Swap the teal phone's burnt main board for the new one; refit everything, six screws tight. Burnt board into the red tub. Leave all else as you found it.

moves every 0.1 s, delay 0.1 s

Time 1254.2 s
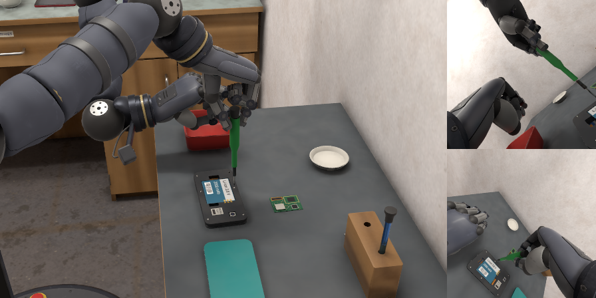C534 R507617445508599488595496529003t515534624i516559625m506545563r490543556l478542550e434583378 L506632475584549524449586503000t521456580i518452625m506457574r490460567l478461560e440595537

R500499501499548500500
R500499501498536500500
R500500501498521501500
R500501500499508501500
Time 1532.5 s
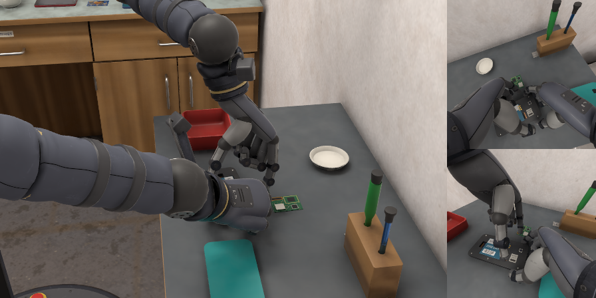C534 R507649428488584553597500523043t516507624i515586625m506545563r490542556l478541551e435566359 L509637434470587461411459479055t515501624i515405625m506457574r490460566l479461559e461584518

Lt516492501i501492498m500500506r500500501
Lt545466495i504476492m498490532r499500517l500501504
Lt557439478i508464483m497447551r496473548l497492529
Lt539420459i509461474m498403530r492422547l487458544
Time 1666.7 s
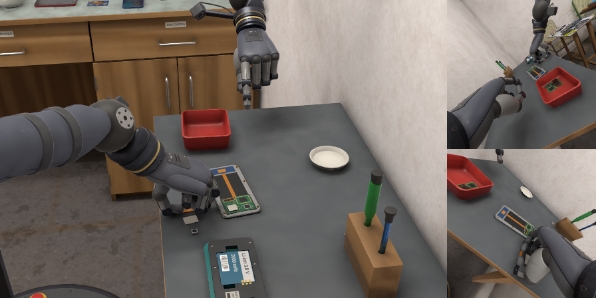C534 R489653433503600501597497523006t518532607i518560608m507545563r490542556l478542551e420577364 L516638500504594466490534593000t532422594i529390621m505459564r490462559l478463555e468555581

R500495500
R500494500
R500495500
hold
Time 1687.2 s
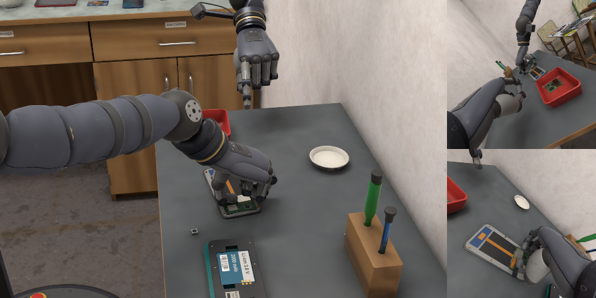C534 R511652438502600501596497528013t518527607i518565609m506545563r490542556l478542551e437577372 L516638500504594466490534593000t532422594i529390621m505459564r490462559l478463555e468555581

Rt500499500
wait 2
R500497500
R500494500
R500494500t500502500i500501499m500499504r500498502l500499501
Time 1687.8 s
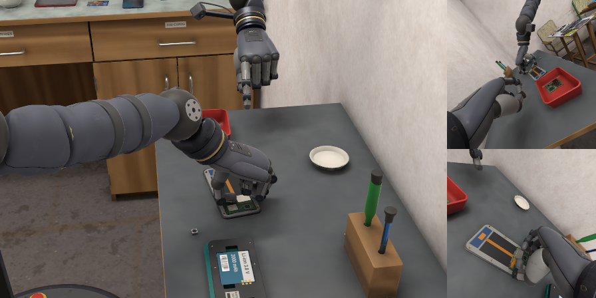C534 R511651438502600501596497528013t518526607i518565609m506545563r490542556l478542551e437577372 L516638500504594466490534593000t532422594i529390621m505459564r490462559l478463555e468555581

Rm500500506r500498506l501497503
Rm500500506r500500505l501498506
Rm500500506r500500504l501499504
Rt499504500i500496500m500499506r500500506l501499506
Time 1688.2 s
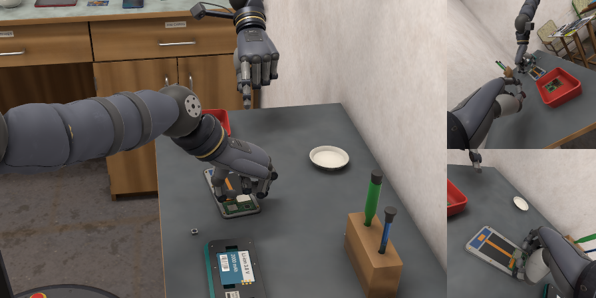C534 R511650438502600501596497528012t518528607i518566608m506544570r490541561l478540556e437577372 L516638500504594466490534593000t532422594i529390621m505459564r490462559l478463555e468555581

Rt499505500i500495500
Ri500495500
R500500500i500495500l500500501
Ri501495500
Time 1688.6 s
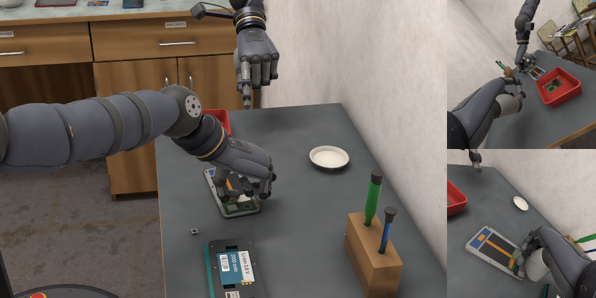C534 R511650438502600501596497528004t517533607i518561608m506543574r490541566l479539560e437577372 L516638500504594466490534593000t532422594i529390621m505459564r490462559l478463555e468555581

Rt501501500i501495500
Rt501502500i501495500
Rt500503500i500495500
Rt500504500i501495500
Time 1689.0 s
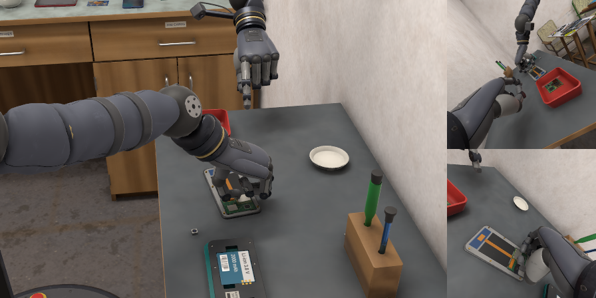C534 R511650438502600501596497528000t518534607i519555608m506543574r490541566l479539560e437577372 L516638500504594466490534593000t532422594i529390621m505459564r490462559l478463555e468555581

Ri500496499
Rt500503499
Rt500504499
Rt500504500
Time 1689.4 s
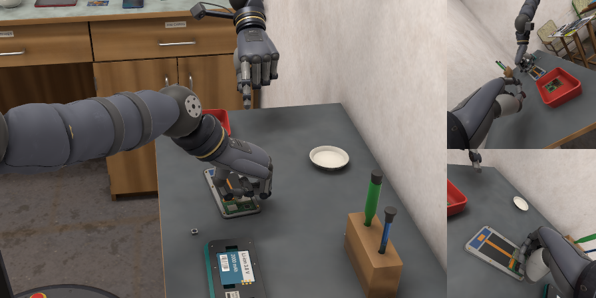C534 R511650438502600501596497528000t518538607i519552608m506543574r490541566l479539560e437577372 L516638500504594466490534593000t532422594i529390621m505459564r490462559l478463555e468555581

Rt500504500
Rt500501499i500498499
Rt500502498i500497498m500500498r500500498l500501498
Ri501496498m500500497r500500497l501500497
Rm500500497l501500497
Rm500500497r500500497l501500497
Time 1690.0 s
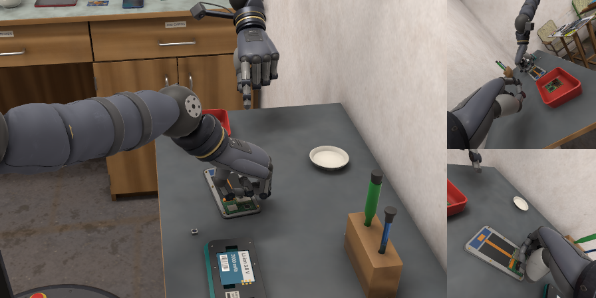C534 R511650438502600501596497528000t517540606i519551607m506543572r490541565l478539558e437577372 L516638500504594466490534593000t532422594i529390621m505459564r490462559l478463555e468555581

Ri500498499l500501498
R501502501m500501498r500501498
R501504502
R501504502
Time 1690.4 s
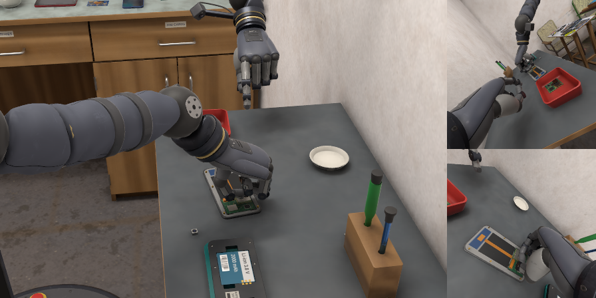C534 R512651438503600501596497528000t517540606i519551608m507544569r490541561l479540555e437577372 L516638500504594466490534593000t532422594i529390621m505459564r490462559l478463555e468555581

Rm500500499r500500499
Rt500502499
Rt501504498i501496498
Rt502510494i502491494
R500501499t502516490i503486490m500500498r500501498l500501498
R499502499t502515490m500500497r500501497
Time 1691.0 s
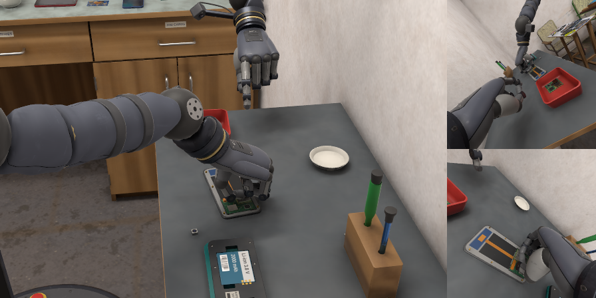C534 R512651438503600501596497528000t518540606i520550607m507544568r490541561l479540555e437578373 L516638500504594466490534593000t532422594i529390621m505459564r490462559l478463555e468555581

R499502500l500501498
Rm500500497r500501497l500501498
Rm500501498l500501498
Rm500501498
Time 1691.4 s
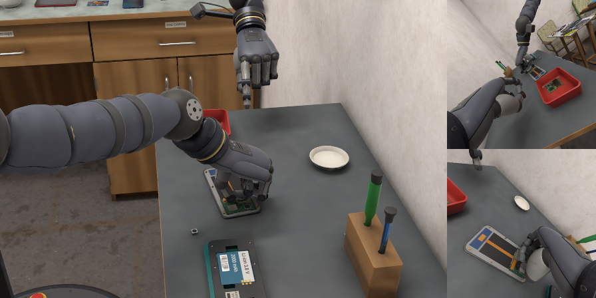C534 R512652438503600501596497528000t517540606i520550607m507544564r490542557l478541552e437578373 L516638500504594466490534593000t532422594i529390621m505459564r490462559l478463555e468555581

hold
R500503500
R500505500
hold
hold
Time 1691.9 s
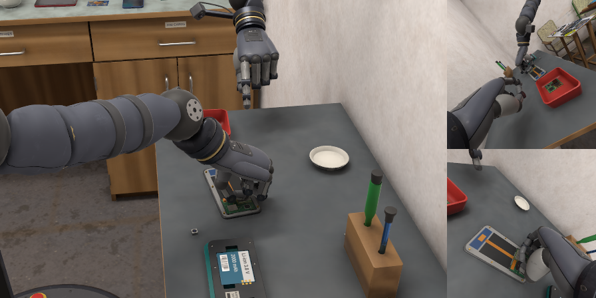C534 R512652438503600501596497528000t517540606i520550607m507545563r490543556l478542551e437578373 L516638500504594466490534593000t532422594i529390621m505459564r490462559l478463555e468555581

hold
R499505500
R499507500
hold
hold
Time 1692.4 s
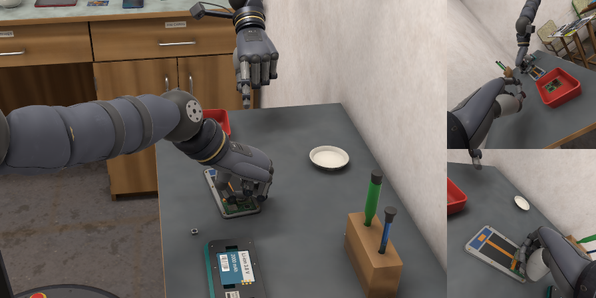C534 R512652438503600501596497528000t517540606i520550607m507545563r490543556l478542551e437578373 L516637500504594466491534593000t532422594i529390621m505459564r490462559l478463555e468555581

hold
R499508500
R499509500
hold
R498509500
Ri503487492
hold
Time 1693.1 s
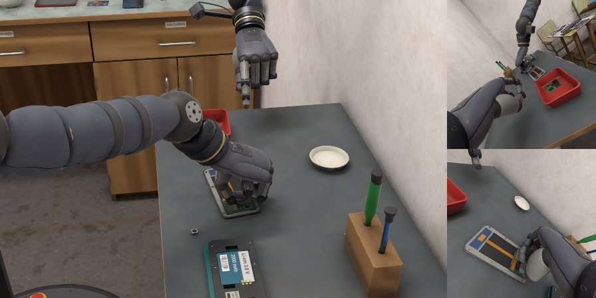C534 R512652438503600501596496528000t517540605i520550606m507545563r490543556l478542551e437578373 L516638500504594466491534593000t532422594i529390621m505459564r490462559l478463555e468555581

hold
R498507500
R498505500
R499504500
R499502500
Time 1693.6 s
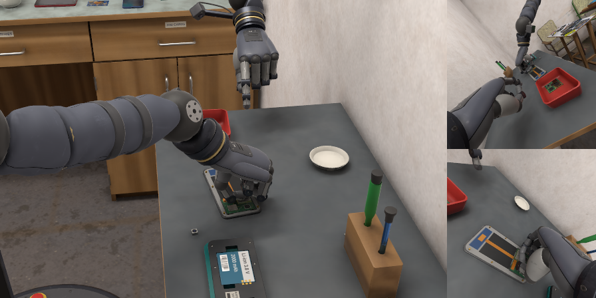C534 R512652438503600501596497528000t517540606i520550607m507545563r490543556l478542551e437578373 L516638500504594466490534593000t532422594i529390621m505459564r490462559l478463555e468555581

R498500500
R499498500i503487491
R500495500
R500492500
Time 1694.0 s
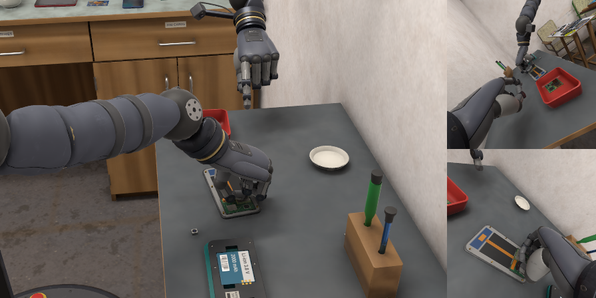C534 R512651438502600501596497528000t517540606i519550607m507545563r490543556l478542551e437578373 L516638500504594466490534593000t532422594i529390621m505459564r490462559l478463555e467555581

R500490500
R500490500
R500494500
R500498500
